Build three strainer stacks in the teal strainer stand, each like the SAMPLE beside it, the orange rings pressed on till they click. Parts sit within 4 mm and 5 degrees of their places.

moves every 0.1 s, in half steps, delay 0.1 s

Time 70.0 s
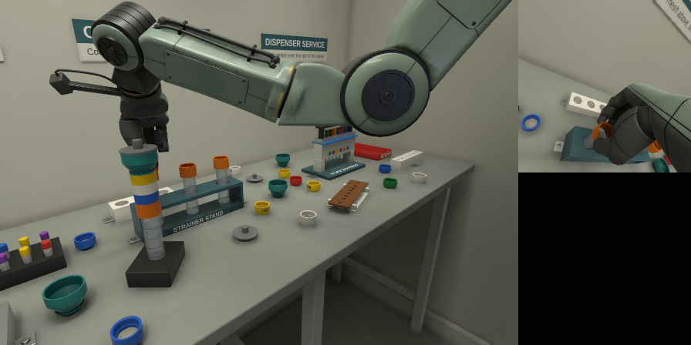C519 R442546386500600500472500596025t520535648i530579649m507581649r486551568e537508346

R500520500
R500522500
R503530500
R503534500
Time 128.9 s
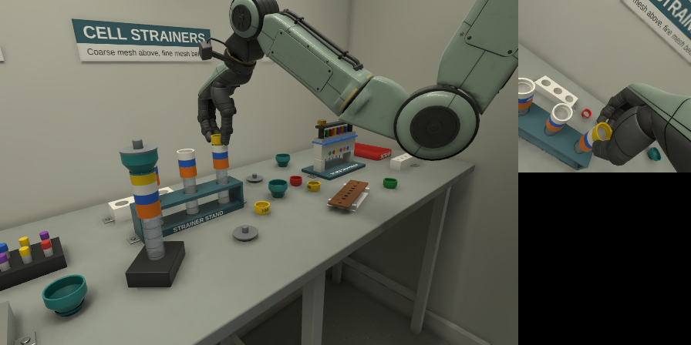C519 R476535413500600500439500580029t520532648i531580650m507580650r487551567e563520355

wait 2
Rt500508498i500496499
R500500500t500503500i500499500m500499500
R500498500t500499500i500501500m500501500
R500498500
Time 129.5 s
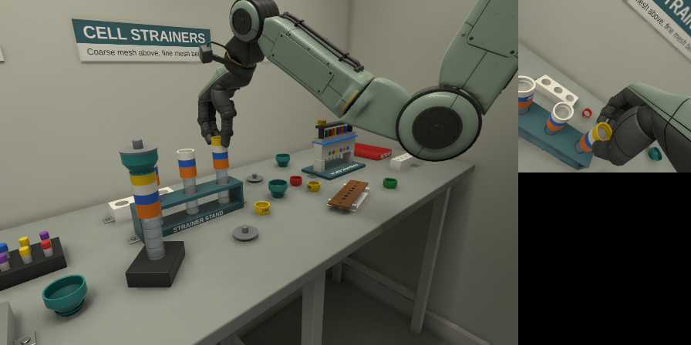C519 R476536413500600501439499580030t519531648i531580650m507581650r487551567e564520355

R500494500t500499500i500501500m500501500
R500488500i500501500m500501500
R500478500t500497500i500503500m500503500
R505470504t500494500i500507500m500507500r500499503
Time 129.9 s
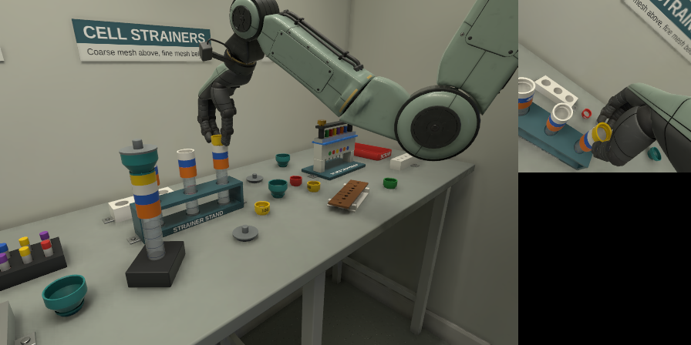C519 R476534413500600501439499580033t519529649i531582650m507582650r487551567e563519356

R522468520498508499500t500491500i500510500m500510500r500497507
R544474537498518499500t500492500i500509500r500497508
R566490542500526500500m501505500r500498508
R580506538500530500500r500500506
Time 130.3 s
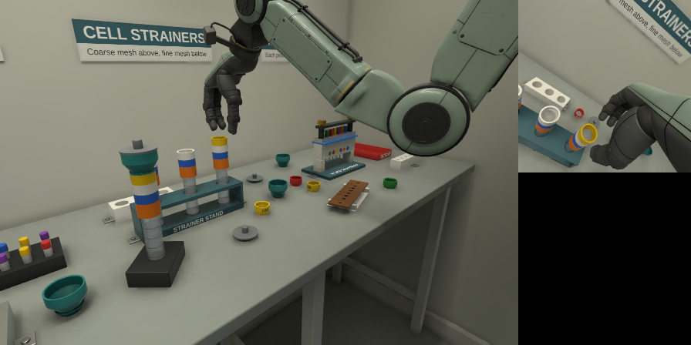C519 R483528419500600500447500585052t519521649i531592650m508592650r487548574e564519358

R583518530500532500500
R578526524501534498500
R574532520501534498500r500500501
R572538519500534497500
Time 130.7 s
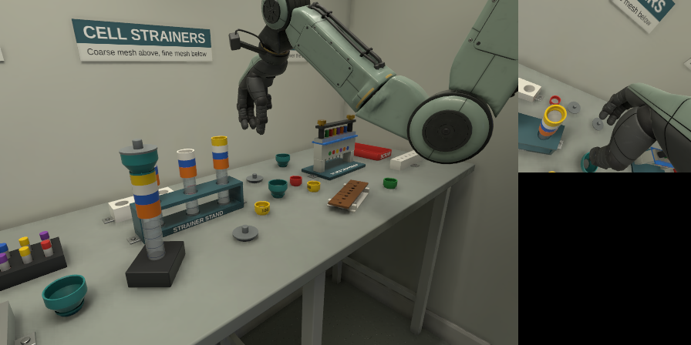C519 R499531425499600500467500594054t519519649i531593650m508593650r487548579e571522356

R572544516500534497500
R573548517501534498500
R572554519500532500500
R572560519500530500500
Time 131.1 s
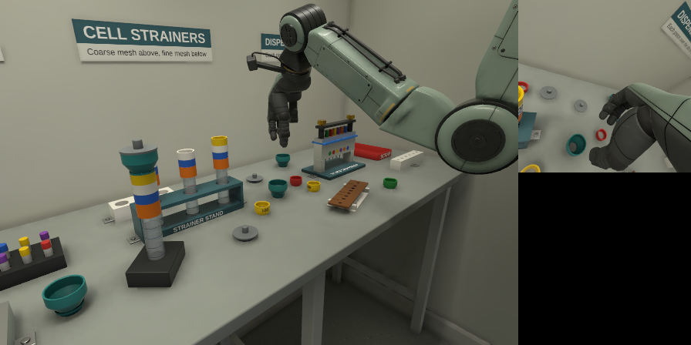C519 R517542430500600500496500600055t519519649i531593650m508593650r487548580e582525349

R568566520501528498500
R563572524501526498500
R553574527501520498500
R543572523501516498500
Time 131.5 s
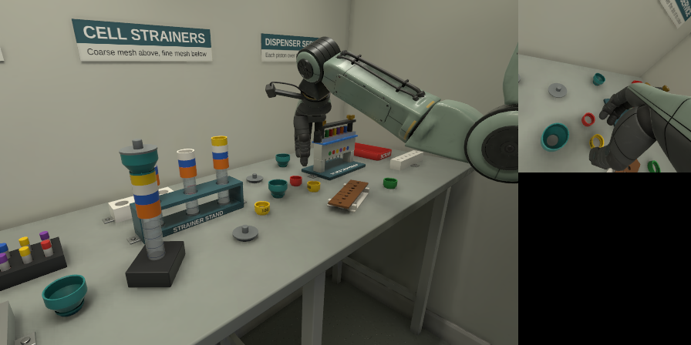C519 R530555434500600500515500599055t519519649i531593650m508593650r487548580e587526346

R528558517501512498500
R513540510
R503520505500502500500
R500506500
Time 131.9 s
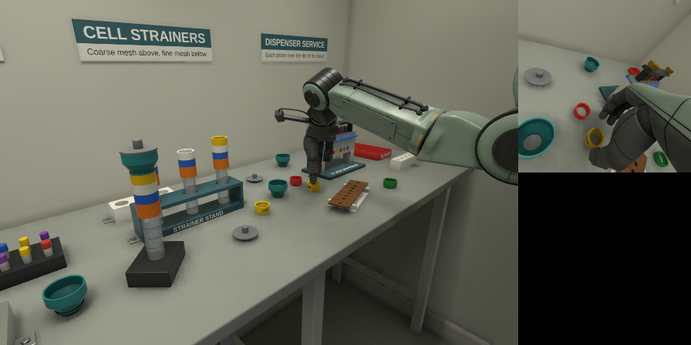C519 R537569438500600500524500597055t519519649i531593650m508593650r487548580e590526344

hold
hold
R500512500t500502500i500498500m500498500
R498526499t500506500i500494500m500495500
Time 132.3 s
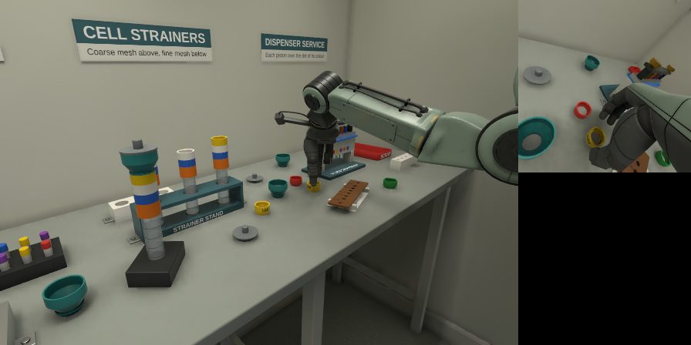C519 R537569438500600500524500597055t519519649i531593650m508593650r487548580e590526344

R498528499t500509500i500491500m500491500
R500524500t500511500i500489500m500490500
R500514500t500511500i500494500m500489500
Rt500503500i500494500m500495500
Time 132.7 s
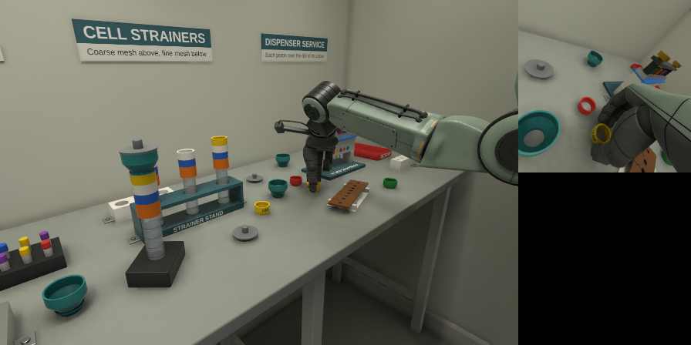C519 R537575438500600500524500597038t519527649i531585650m508585650r487548580e590526343

Rt500499500i500498500m500499500
Rt500505498i499496499m500498498r500500499
Rt501512497i499494498m499495498r500500496
Rt501513497
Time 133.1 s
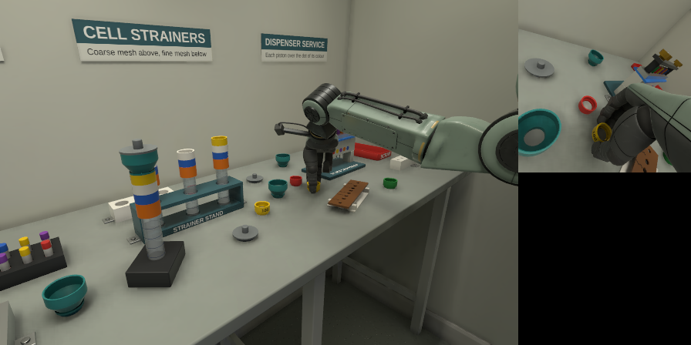C519 R537575438500600500524500597031t519530649i531580650m508581650r487548579e590526343

R500496500t501509498i499496499m500496499r500500496
R500478497500498500500t501510498i499495499m500495499r500500497
R497454495r500500497
R487432484500496500500r500500497
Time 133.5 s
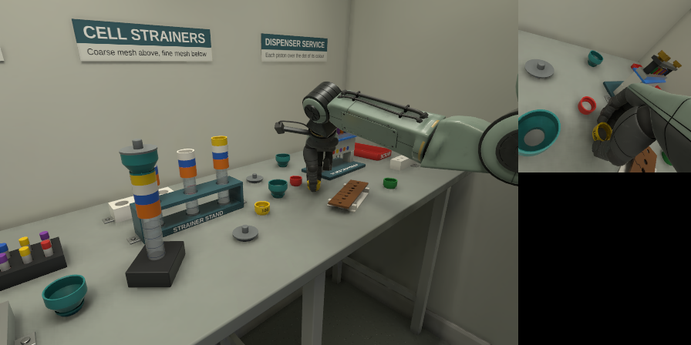C519 R537572437500600500523500597029t519531648i531580650m508581650r487548574e590526343

R475418470500492500500r500501497
R462416457500490500500t500512497i499493498m500494498r500501497
R454422448500488500500t501514497r500501497
R448430444498486499500m500493497r500501497
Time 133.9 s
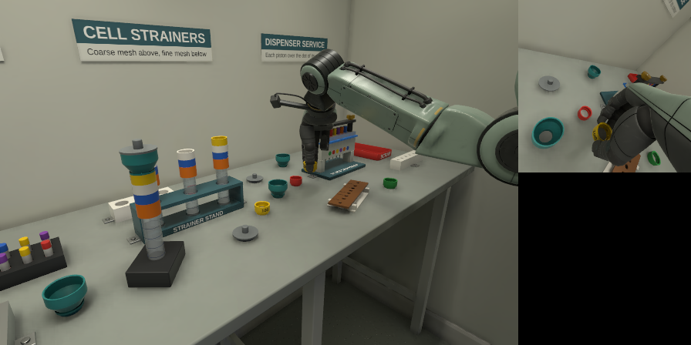C519 R530554430500600501517499598029t519531648i530579650m508581650r487549571e588526344

R440436440498486499500t501514497r500501498
R435442441498486499500r500502498
R429446441497484500500
R425452443497482500500
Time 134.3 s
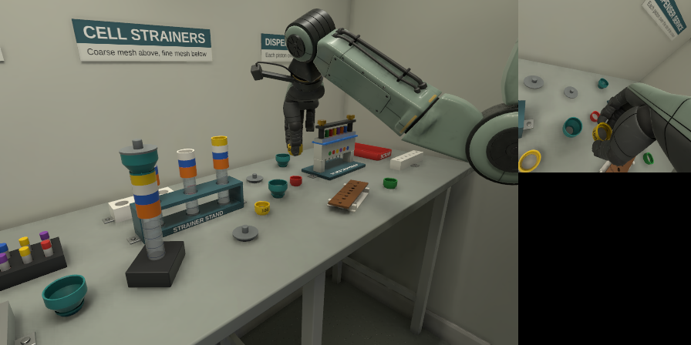C519 R517540417501600501507499600029t519531648i530579650m508580649r487551568e581525346

R421456445499482502500
R416460449499482502500
R413462452498480499500
R408468458498480499500
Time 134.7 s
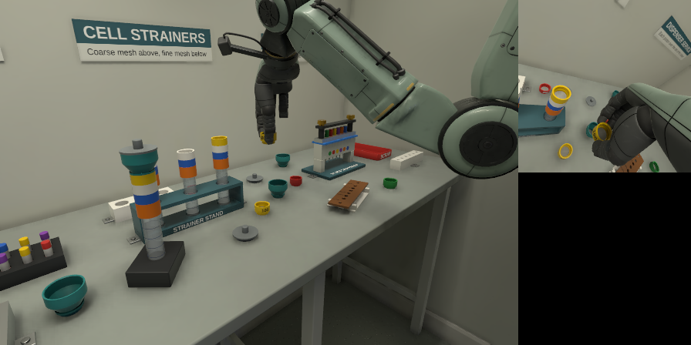C519 R499531405500600501493499600029t519531648i530579650m508580649r487552567e569522348

R402476466499482502500
R399484476499482502500
R399492486499484502500
R400506498499486502500
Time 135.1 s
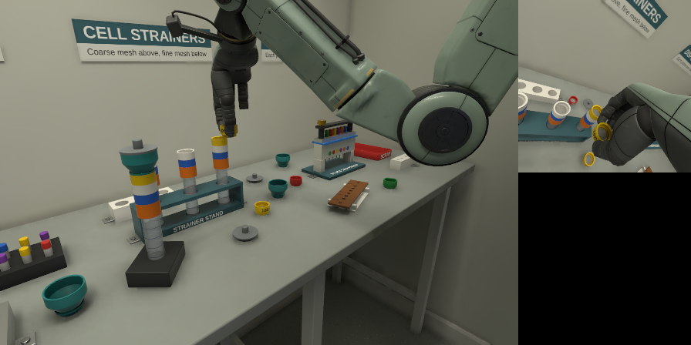C519 R480526398501600501480499598029t519531648i530579650m508580649r487552567e557519349

R407518511499488502500
R432524515500490503500
R462526513500494503500
R485518509t500514496m500494498
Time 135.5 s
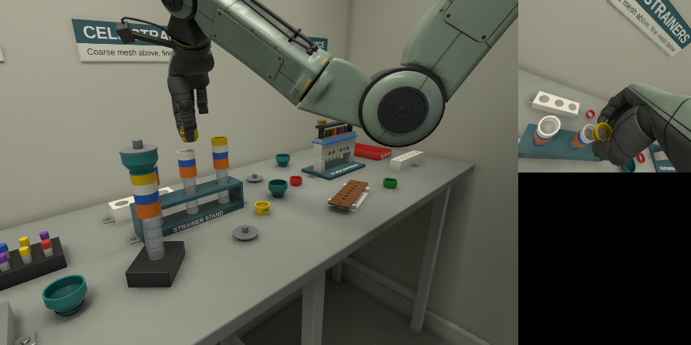C519 R461529399501600500471500596029t519531648i530579650m508580649r487552567e546513351

hold
Rt499512498i500494499m500495499
R500500500t499509498i500495499m500496499
R500502500
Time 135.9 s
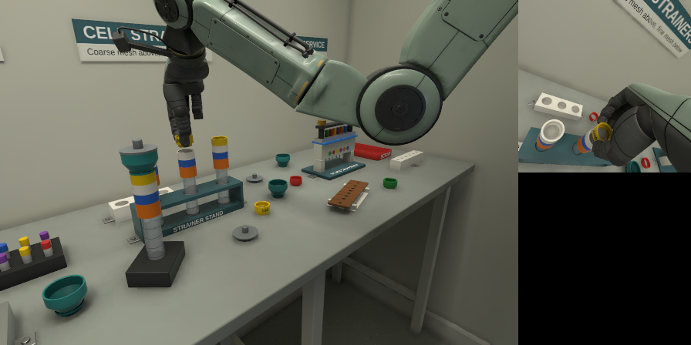C519 R459531400500600500471500596029t518531648i531579650m508581650r487552567e546513352

R500508500t501509498i499496499m500495498
R501514498
R501514498
R500512500
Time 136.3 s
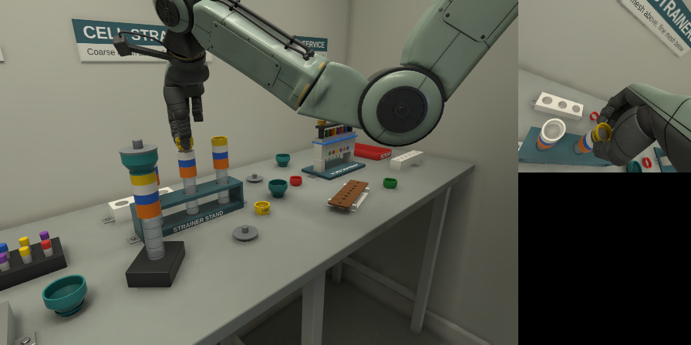C519 R459533400500600500471500596029t518531648i531579650m508581650r487552567e547513351

R500512500
R500510500
R500506500
hold
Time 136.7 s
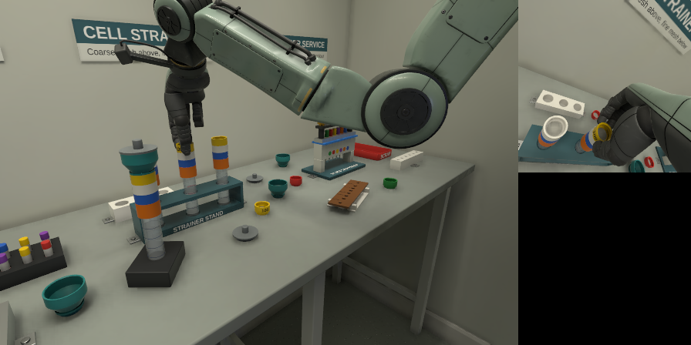C519 R459536400500600500471500596029t518531648i531579650m508581649r487552567e547514351

hold
Rt501505499i500498499m500498499
R502500501t500499500i500499500m500499500
R502498501i500501500m500501500
R500496500
R500494500t500499500i500502500m500501500
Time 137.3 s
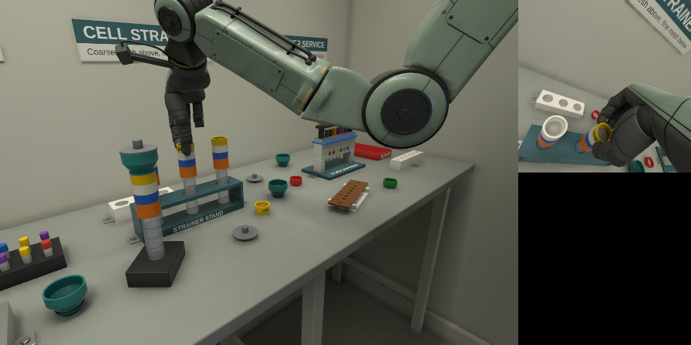C519 R459536400500600500471500596032t518529649i531580650m508582650r487552567e547514351

R500488500m500502500
R500478500t500495500i500505500m500505500r500500501
R504468498t501492500i500509500m500508500r500498506
R524462489500504500500t501491500i500511500m500509500r500497508
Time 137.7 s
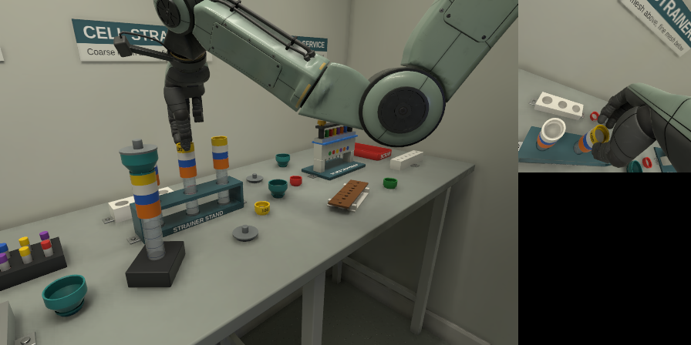C519 R459532400500600500471500596038t518527648i531583650m508585650r487552568e547513351

R547464479500508500500t501494500r500497508
R570480476500512500500r500499506
R587498477498514499500r500500504
R595514486498516499500r500500503
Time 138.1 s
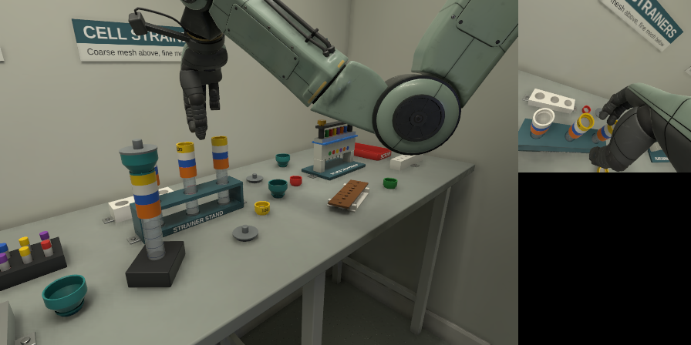C519 R471526396499600501477499597054t519520648i531593650m508593650r487548577e551515349

R594528497498516499500
R587542510500514497500
R576554519500510497500
R560568530501508498500
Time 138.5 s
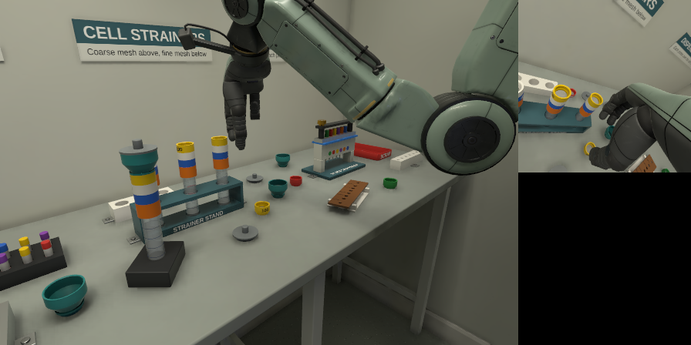C519 R491533396500600500488500599054t519519648i531593650m508593650r487548579e566522346

R544576535501506498500
R527584534
R513590528500500500500
R505590519500498500500
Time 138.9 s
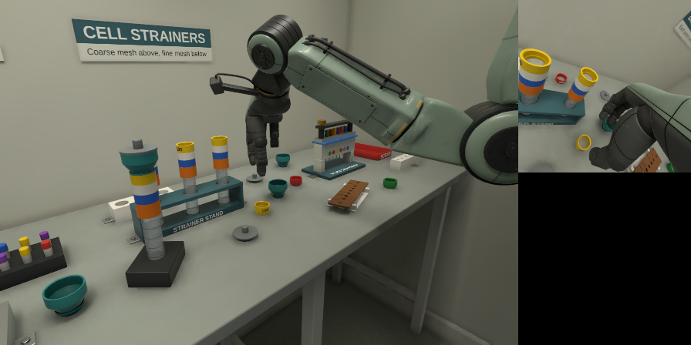C519 R499551404500600500491500600054t519519648i531593650m508593650r487548579e579525344

R501586511502496501500
R499566507
R500544503502498501500
R500522500
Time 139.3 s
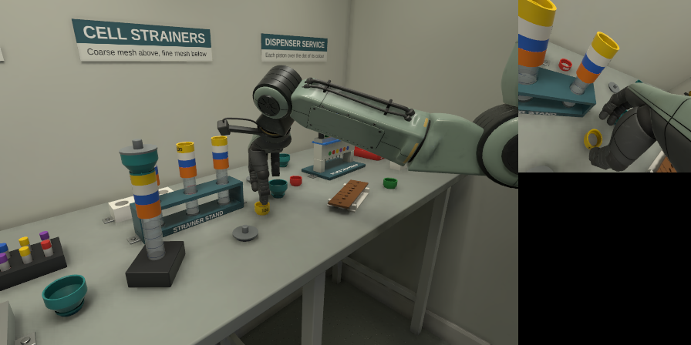C519 R500568406500600500489500599054t519519648i531593650m508593650r487548579e585526342

R498506499
R498500499500500500500
hold
R500502500t500502500i500498500m500499500
R500512500t500505500i500495500m500495500
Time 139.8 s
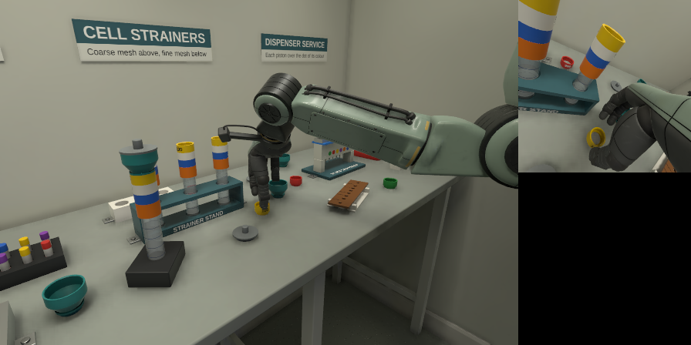C519 R499569406500600500489500599054t519519648i531593650m508593650r487548579e585526342

R500524500t500509500i500491500m500492500
R500526500t500511500i500490500m500489500
R500524500t500511500i500489500m500489500
Rt500504500i500495500m500495500
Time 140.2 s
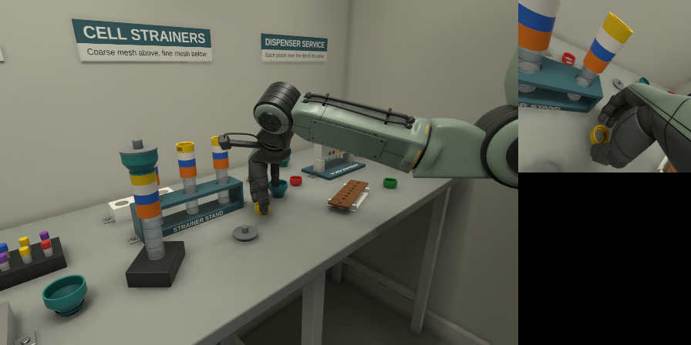C519 R499574406500600500489500599035t519529649i531583650m508583650r487548579e586526342

R501504498t500498500i500499500m500499500
Rt500504499i499499499m500498499r500500499
Rt501511497i499496498m500496498r500500497
Rt501515496i499494498m500494497r500500496
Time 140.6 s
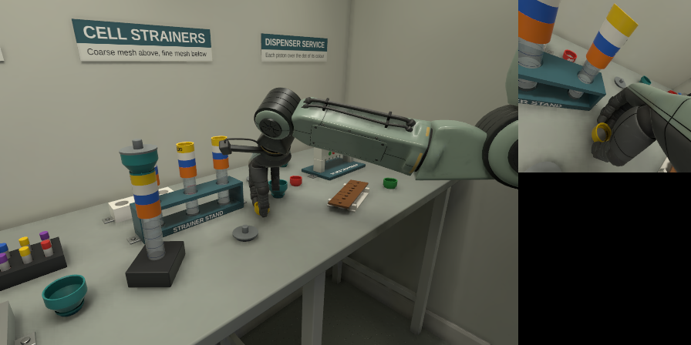C519 R500575406500600500489500599031t519530649i531580650m508581650r487548579e586526342

Ri499494499m499494498
R500496500t501513497i499492499m499493498r500500497
R500480500500502500500r500500497
R498458499500504500500m500493498r500500497
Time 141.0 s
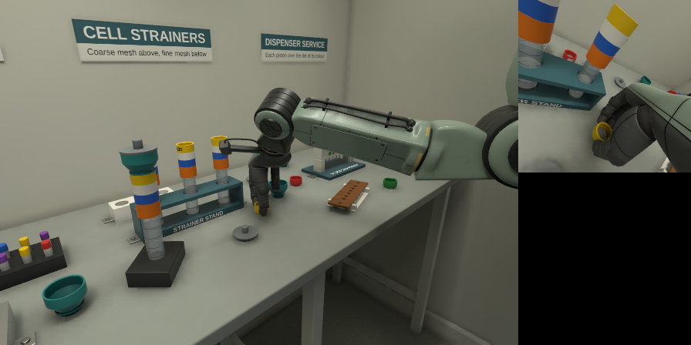C519 R500575406500600500489500599028t520532648i531580650m508580649r487548575e586526342

R498434493500506500500r500501497
R497414488500508500500r500501497
R493408477498510499500
R487410464498508499500r500501497
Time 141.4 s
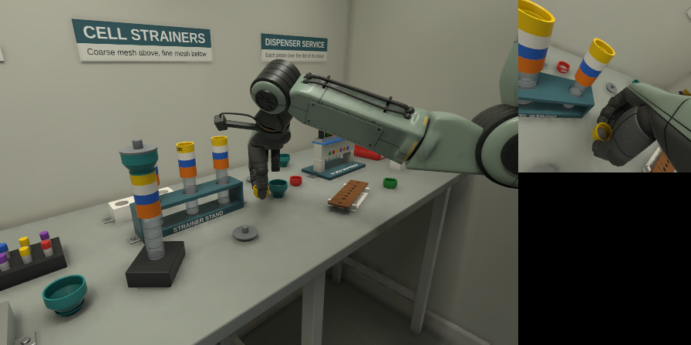C519 R499559404499600501495499600028t520532648i531579650m508580649r487549571e581525343

R472418455
R458428449
R443438450498496499500t500513497r500502499
R429446454498490499500
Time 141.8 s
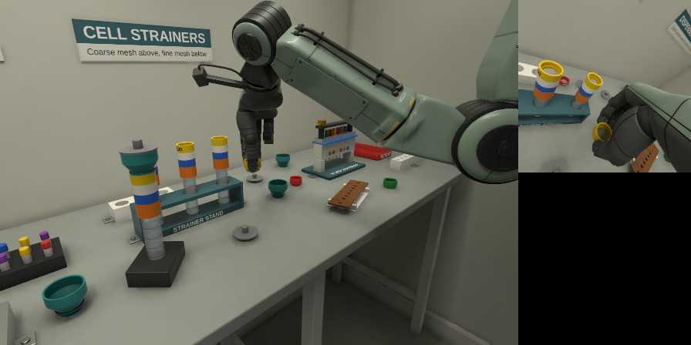C519 R492541394499600500497499600028t520532648i531579650m508580649r487550568e570523344

R419452464498484499500
R416456474498478499500
R412460482500474500500
R409464489499470502500
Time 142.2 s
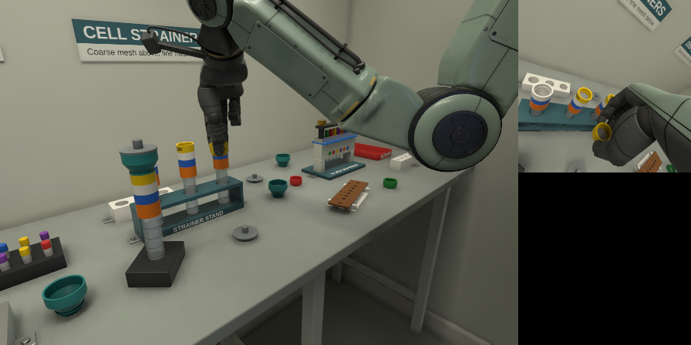C519 R477532387501600500486500599028t519532648i531579650m508580649r487552568e557519344

R406470497499468502500
R405480504500466503500
R407498508500468503500
R417516511500472503500
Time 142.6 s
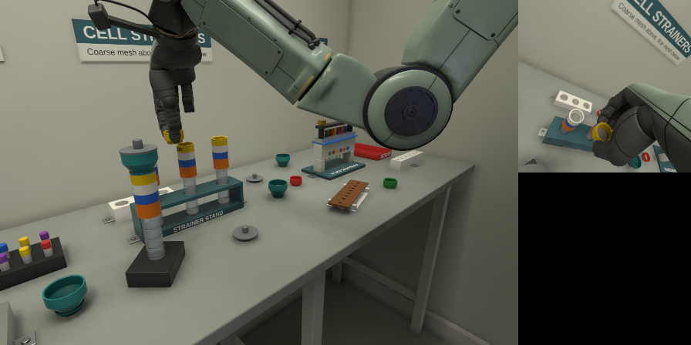C519 R456525385501600500462500593028t519532648i531579650m508580649r487552568e544512346

R447528509500480503500
R475532506500486503500
R493522502
hold
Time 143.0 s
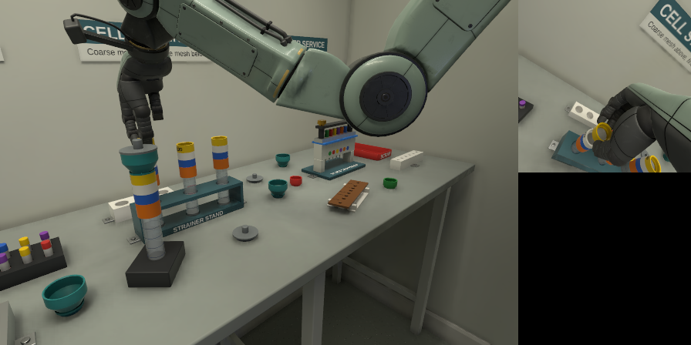C519 R442531387501600500447500585028t519532648i531579650m508580649r487552568e539509348

R502500501
hold
R500502500
R500508500
